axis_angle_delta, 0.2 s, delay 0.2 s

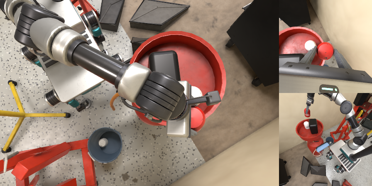R 681 305 1343, 32 31 -90, 82 -57 9, 75. Camera 624 166 1963, -14 7 -99, 51 86 -1

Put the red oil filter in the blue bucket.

position: 3.9 -10.1 -4.6; rotation: 0.13 0.15 -0.98 11.6; gripper: 5.2
